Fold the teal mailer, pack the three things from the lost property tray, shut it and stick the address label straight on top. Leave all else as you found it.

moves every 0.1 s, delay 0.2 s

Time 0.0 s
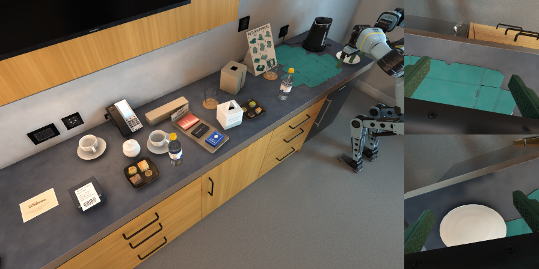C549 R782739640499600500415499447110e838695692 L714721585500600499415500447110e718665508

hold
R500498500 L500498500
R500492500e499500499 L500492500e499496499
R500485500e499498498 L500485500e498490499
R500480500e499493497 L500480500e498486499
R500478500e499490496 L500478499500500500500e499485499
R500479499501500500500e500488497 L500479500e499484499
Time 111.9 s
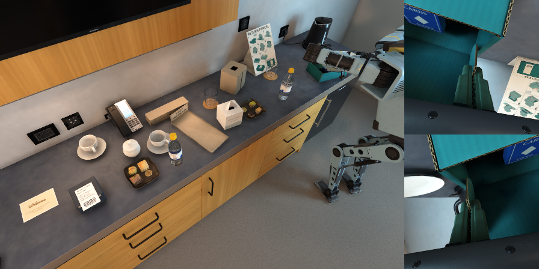C549 R741735630474555579404493473002e817668617 L693735613471556578408505462002e642675548

L500497501498501498500
R500500503500501499522 L501499500500501499522
L501499500
hold
R500500500
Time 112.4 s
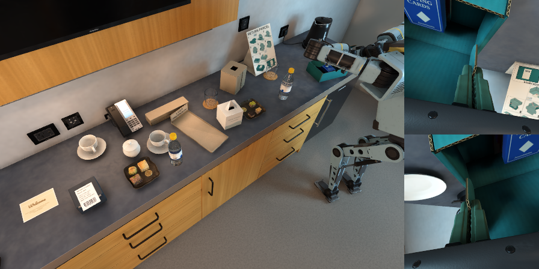C549 R741733632476563574404494474016e819666617 L693733614473563573408505462016e641672548

hold
hold
hold
R507489487497500499500 L502489485498500499500
R514480476494499499500e513483499 L501478472494502499500
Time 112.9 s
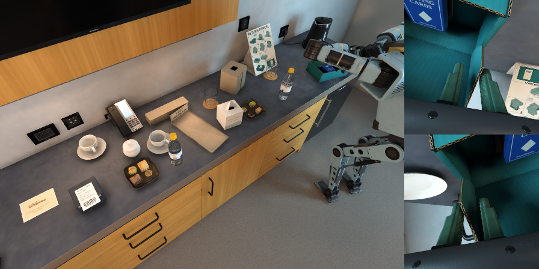C549 R741733632477563574403494475024e818666617 L693733614474563573408506462024e641672547

R515487482490494504500e533487499 L488475476489513503500
R513502495485489509500 L475479488486525508500
R511509503484488511500 L474478496485529510500
R510508503485488511476 L480473498485529509540e488466463
R511509502485487511500 L490468500485529509540
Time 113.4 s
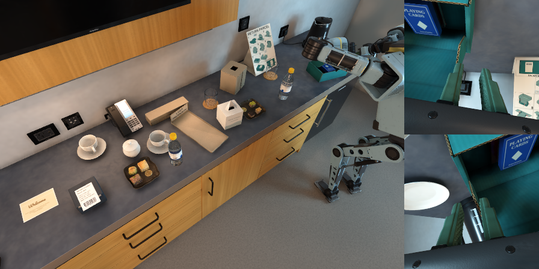C549 R748730626462573556409479465024e838663616 L686722605488576564401492491024e630659530

R511509502485487511500 L500464502485530509540
R507512501484487512500 L509464506484531510527
R501514500484486512500e519498492 L515466510483531510500
R497512499487488511500e503490498 L516476511486526508500
R495506500491493508500e496489501 L513488509491518505500
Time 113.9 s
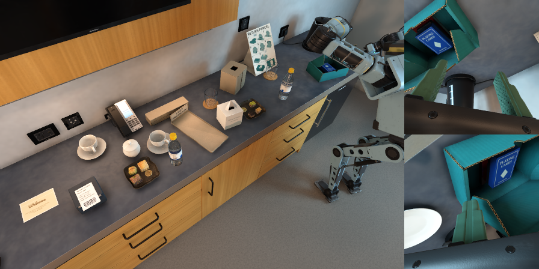C549 R752736626437574522426450455000e858666610 L687703607504591541415482549066e634642528

R494505496493495504500e491488503 L510498506493512504500
R493502497495495504500e482478505 L509496508495510503500
R496507499496496503500e486488504 L509500507494510503500
R495503502496497504500e502514501 L509498508495510503500
R497503499495496503500e514531498 L513500511493513505500
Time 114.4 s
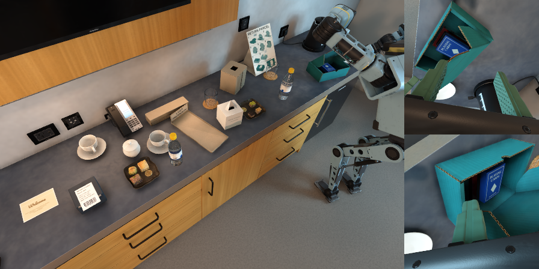C549 R749739625427569506437437454000e852658611 L693699611506596526432485572066e641640538

R500502498497497502500 L520503518489522507500
L527504525487526508500
L528508527489521507500
L529506529494513504500
L529506529497506502500
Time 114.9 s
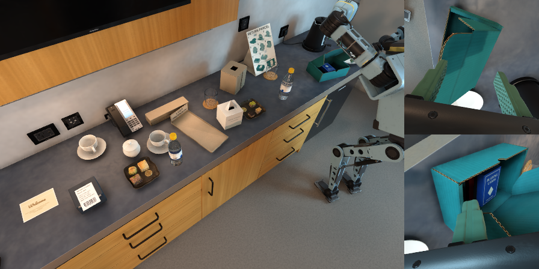C549 R748740625425566501441433455000e856667611 L704701622500600506463495593066e659641556

L525505525
L514502514e520501510
L503501504
hold
hold
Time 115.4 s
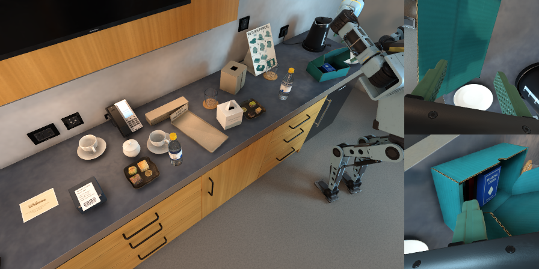C549 R748740625425566500441433455000e856667611 L714703632499600503468497595066e673645566

hold
R493508501500499500500 L504507490500499500500
R486515502500498500500 L508514480500498500500
R489516501 L507515480
R497513501 L505512485
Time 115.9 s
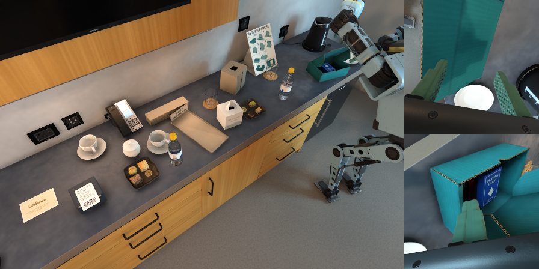C549 R745743625425566499441433454000e853670612 L716705627499600503467497594066e670644564

R500507500 L506514484
L507519481
R501506500 L506522483e495502498
L504522487
L503523492
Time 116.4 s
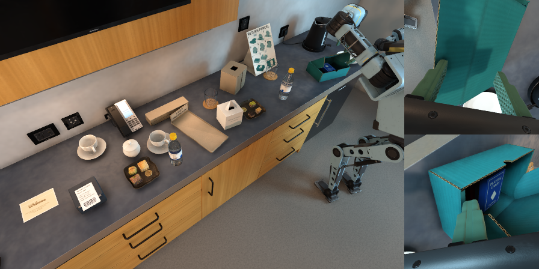C549 R744745625425566499442433453000e852672613 L719714618499600504466496594066e666646563

L501526495
L500525499500500500500
L499523502502500501495
L498519505508500503500
L497515508513500505491e501495499
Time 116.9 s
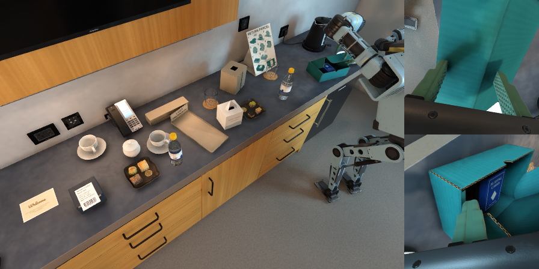C549 R744745625425566499442433453000e852672613 L719726616498600505466495594065e665651564

L496513510515500506500e502493499
L496512510516500506487e504493500
L496508511517500506500e505492500
L497507509516501506490
L497503509515501505490
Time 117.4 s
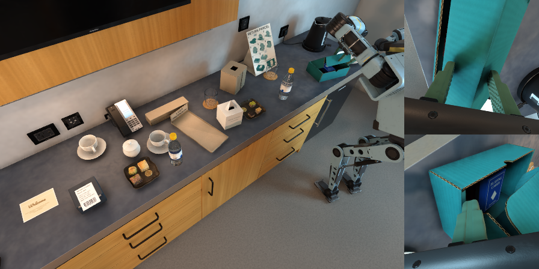C549 R744745625424566500442433453000e852672613 L718729621488593534468464588045e667646563

L498501507514500505490
L498501506509500503490
L499501503503500501490
L499502502500500500490
L500503500
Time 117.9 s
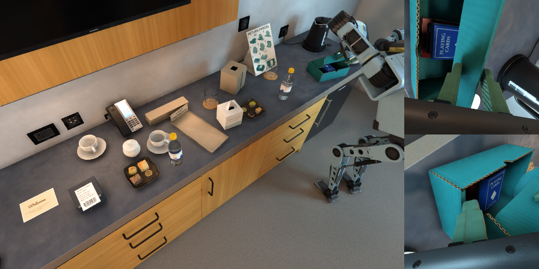C549 R744745625424566500442433453000e852672613 L717729624481583552472445578022e668645564

L500503499499500500495
hold
hold
R501504500
R502500500
R505494500
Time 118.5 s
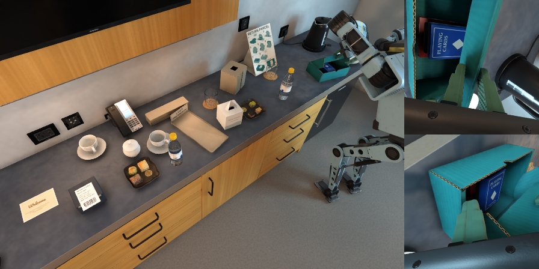C549 R744745625424566500442433453000e852672613 L717729624481583553472444578019e668645564

R512487501
R520478502e524491490 L499506498499500500500
R524468502e530487486 L501512494504500502500
R524466500e531489484 L502516491510500505496
R514478500e519494490 L503520490513500505509e512511510
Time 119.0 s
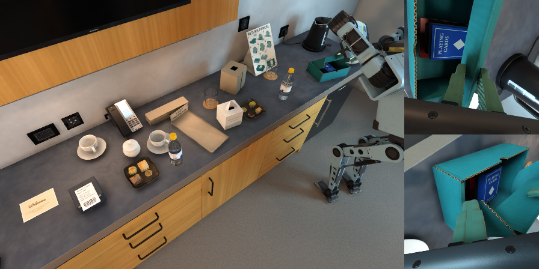C549 R752736626425566500441434454000e861668609 L717730623481581555473442576017e669645564

R505493500e507499496 L502520490513500505500
L502520492511500504500
L502520493506499503500
L501515494492499498500
L501508494477500493516
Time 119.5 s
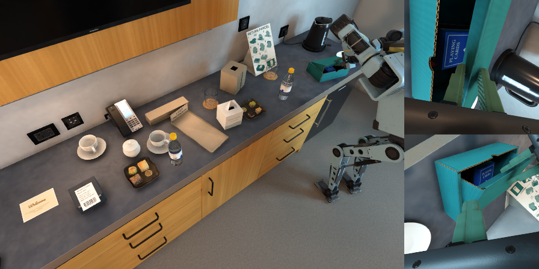C549 R755731626425566499441434453000e866666606 L719739618476567570477426563018e674652569

L501502494471500490500
L502500493470500489519
L503501490470500489500
L504500491472500489520
L504503492477500491500
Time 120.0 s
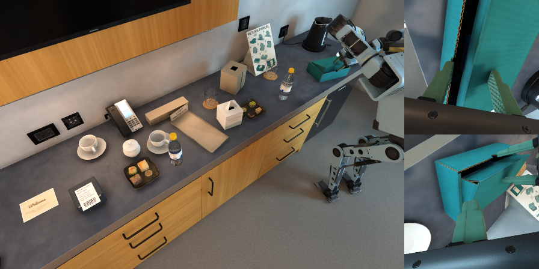C549 R755731626425566499441434453000e866666606 L720742613488595530468468589052e668651566

L503507494484500494510
L502512495492500497500
L501515498e503507503
L500515499
L500513499
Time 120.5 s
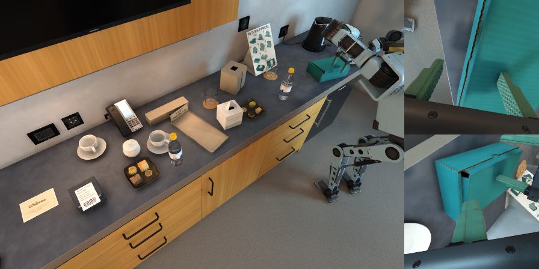C549 R755731626425566499441434454000e866666606 L722746610498600505466494594076e667657567

L500508500
L500504500499500500500
hold
R500500501
hold
hold
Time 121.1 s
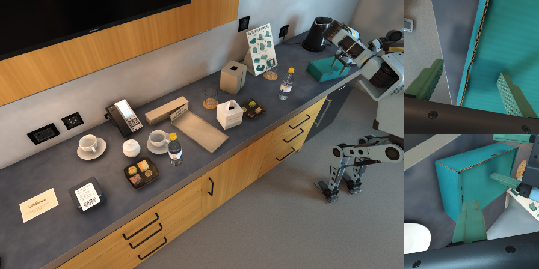C549 R755731626425566499441434453000e866666606 L722748610498600506466494594076e668658567

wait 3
R500501501
hold
hold
R499500501
hold
R501488501 L499492499
R503467502e508485494 L497471499
R500461503502495498500 L494452499
R494475503505487495500 L492446497e488470485
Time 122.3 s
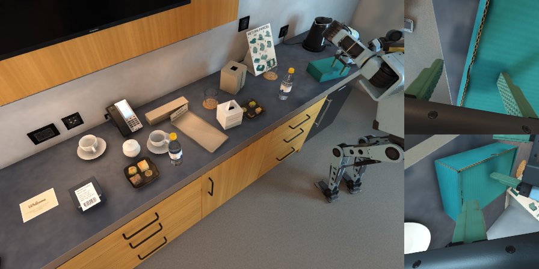C549 R756727626425566499441434454000e867664605 L721746610498600505466494594076e666655566

R489491504509479492500 L489447497e489471484
R488495506512473489500 L487447497500500500500e487472481
R489494506514470488500 L481451495e483476478
R490494506514469488500 L471459490e478482475
R491494506514469487500 L461469487500500501500e472489471
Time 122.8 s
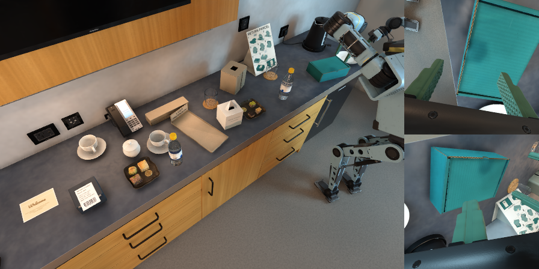C549 R752717629438577487454450426000e856660610 L716717608499600506466494594076e659640556

R490493507514469487500 L453480485e468495467
R490494508514469487500 L449489483e467499464
R491493509514469488500 L448495482e468503463
R491493509514469488500 L449498482501500501466e470507463
R491493510514469488500 L449500483e473510463
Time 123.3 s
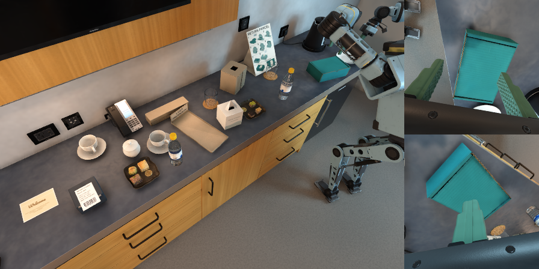C549 R747713632468593481498480402000e834654615 L693704600498600506466494594076e642638538

R490492511515469487500 L448500483e476511463
R490492511515469487500 L448500482e478513463
R492493509511476490500 L448500482
R497498504505489495500 L448501482500500501500e482521465
L449500483
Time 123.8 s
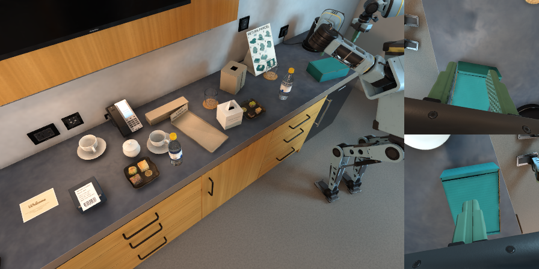C549 R741709638498600498551499414000e815648614 L665704591498600507467493594042e629645517

L449500483
L448499483501500501500
L447500482
L448500482
L448501482500500501500e497509479
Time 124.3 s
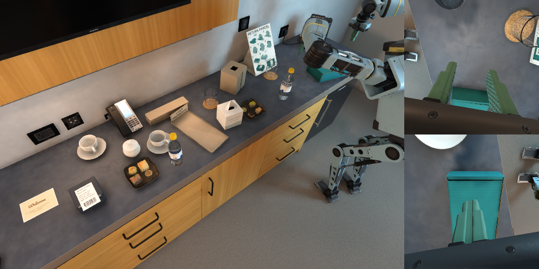C549 R741709638500600500555500416000e814648614 L637704581498600508467492594042e623655500

L448500483e499505481
L448500483
R500501500 L449500482500500501500
L448499482
L448500482
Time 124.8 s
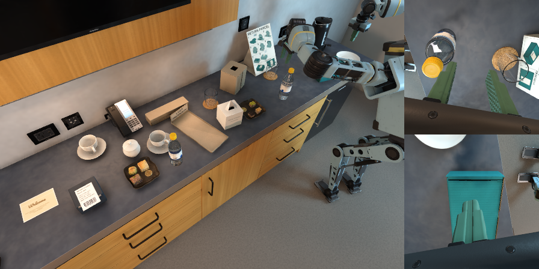C549 R741709638500600500555500416000e814648614 L609704572498600508467492594042e622659491

L448501483500500501500
L448501483e501496504
L448500483
L460499487
L481501493500500501500
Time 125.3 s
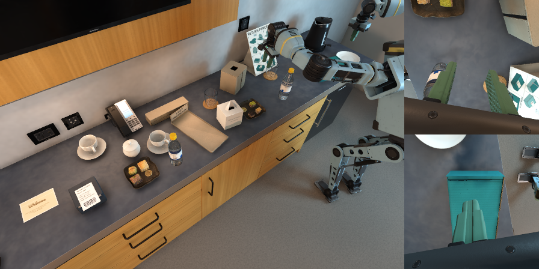C549 R741709638500600500555500416000e814647614 L580704562498600509468491594042e622659493

hold
L501499501
hold
hold
hold
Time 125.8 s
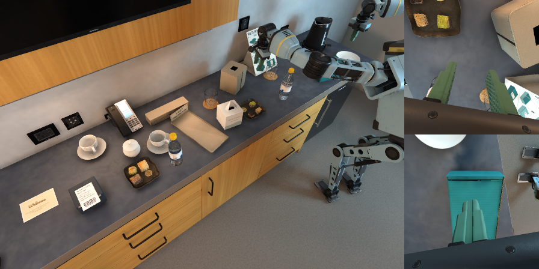C549 R741709638500600500555500416000e814648614 L573704559497600509468491594042e622659494

R500500499
hold
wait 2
B499501498
B496505491
B492510481
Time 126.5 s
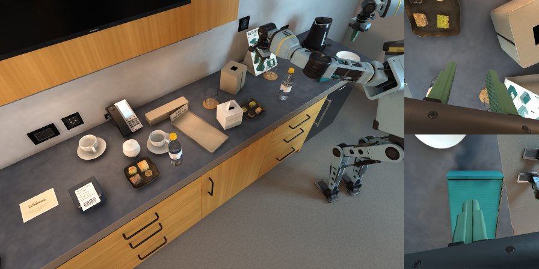C549 R741709638500600500555500416000e814648613 L573704560497600509468490594042e621659494

B487515470
B483520460
B480525452
B477529445
B475533438
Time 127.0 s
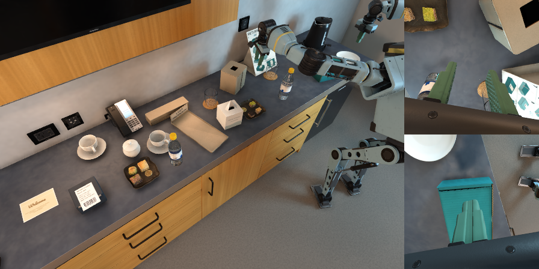C549 R753709631500600500544500410000e822648597 L576704573498600509480490597042e616659503

B473535432
B471537429
B470539427
B470539426
B471539426
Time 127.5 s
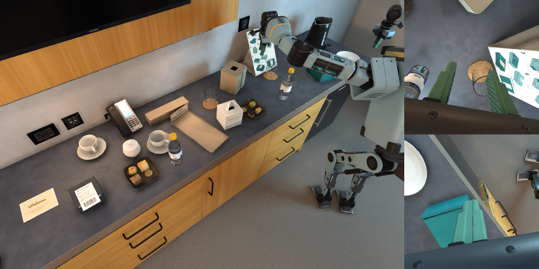C549 R772709611500600500520500402000e830648561 L587704600500600509505491599042e607659522

B472538428
B473536431
B474533436
B476529442
B479525450
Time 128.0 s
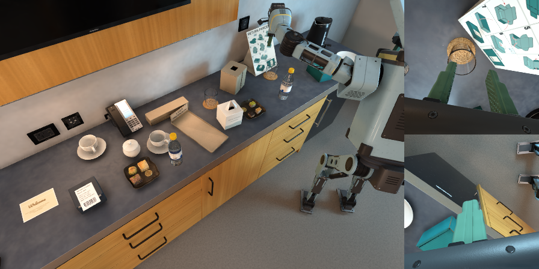C549 R786709586500600500493500400000e830648523 L604704625503600509531491595042e604659544

B483522458
B487517467
B491512477
B494506488
B496502496
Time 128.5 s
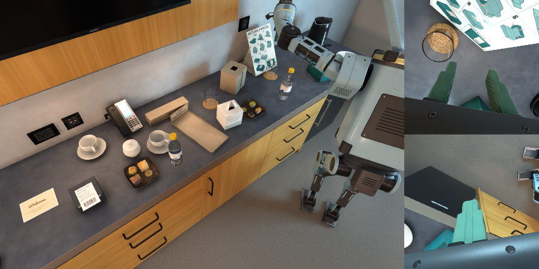C549 R791709572500600500479500402000e825648502 L617704636504600508544491589042e605659556

B491504500
B480509501
B469515500
B459520500
B451524500
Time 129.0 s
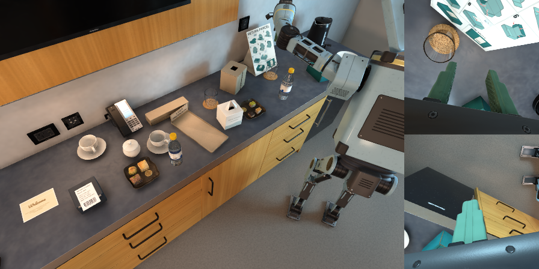C549 R785709566500600499478499402000e818648496 L612704632504600508545491589042e598659551

B446526500
B443527499
B441528500
B442527500
B446526500
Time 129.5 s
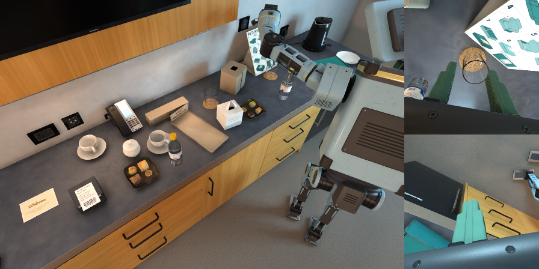C549 R759709546500600500478500402000e792648477 L585704612504600508545491589042e572659531

B452523500
B460520500
B469515500
B479510500
B490505500
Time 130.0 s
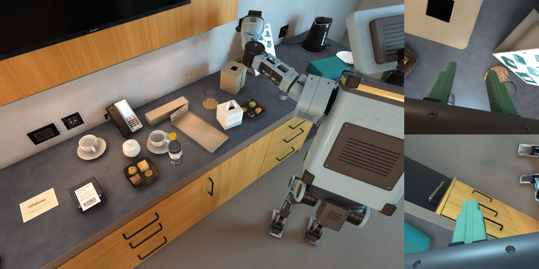C549 R737709529500600500478500402000e771648460 L563704595505600509545490589042e551659515

B497502502
B498504509
B495508517
B491513525
B488517533
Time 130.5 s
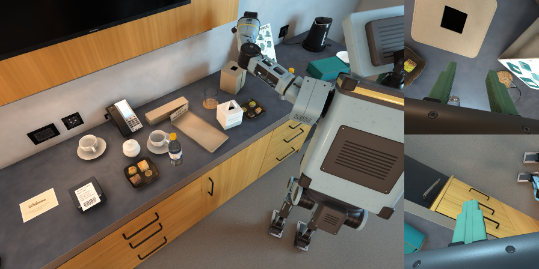C549 R731709530500600500480500402000e765648461 L556704591504600509543491590042e544659510

B485520540
B483523547
B481526553
B479528559
B477531564
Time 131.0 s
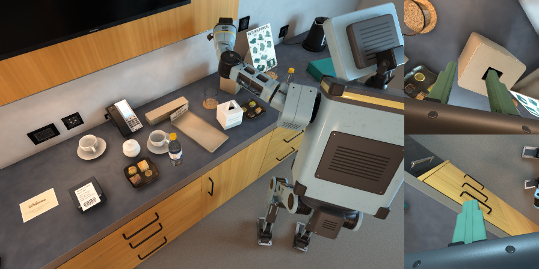C549 R697709537500600500496500400000e742648475 L514704570503600509528491596042e516659489

B475533568
B474534571
B473535574
B473536576
B473536577
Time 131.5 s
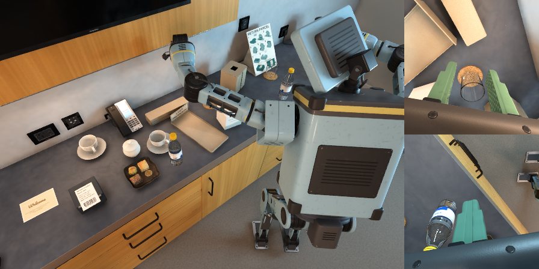C549 R647709539500600500519500402000e710648488 L461704529501600510505490599042e486659455

B472536576
B472536575
B473535574
B475534571
B476532568
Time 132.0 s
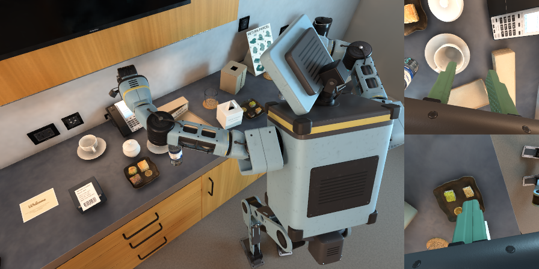C549 R581709523500600500549500413000e652648494 L408704456498600509474490596042e452659388

B478530563
B479528558
B481526552
B484523547
B487519540
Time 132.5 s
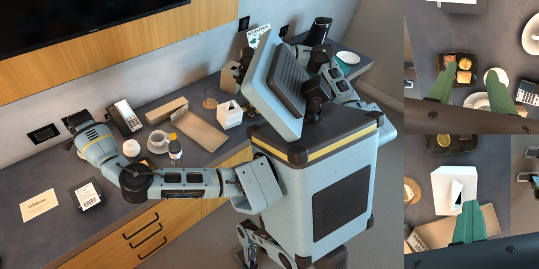C549 R538709499500600500568500426000e613648487 L385704393496600509453490588042e443659337

B489515532
B492512524
B495508516
B497504508
hold
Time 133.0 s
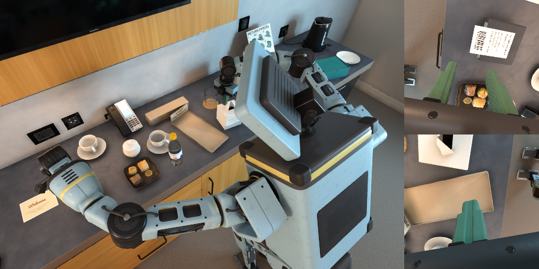C549 R519709483500600500576500435000e596648480 L379704361495600508443490582042e443659312

hold
hold
hold
hold
hold
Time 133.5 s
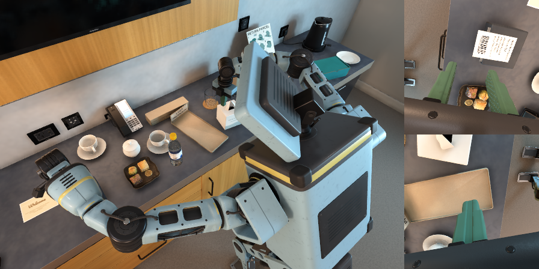C549 R518709483500600500576500435000e595648480 L379704361495600508443490582042e443659312

hold
hold
Le499505500
hold
Le498509500
hold
